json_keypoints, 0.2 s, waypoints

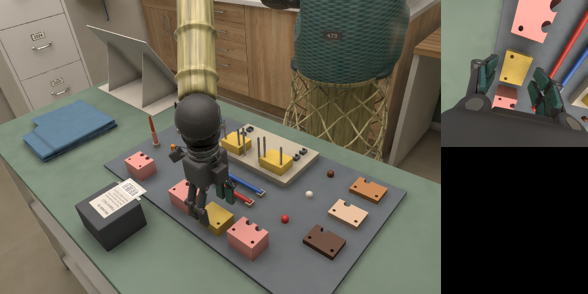R 887 -98 69, 0 0 -100, -96 29 0, 70. Base. Camera 1342 215 618, -70 -42 -58, -45 89 -10
{"arm": {"points": [887.2, -98.6, 188.6, 929.6, -111.5, 68.4, 843.8, -85.4, 68.7]}, "base": [0.0, 0.0, 0.000]}

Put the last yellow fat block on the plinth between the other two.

{"arm": {"points": [886.4, -98.6, 182.2, 928.8, -111.5, 62.1, 843.0, -85.5, 62.4]}}
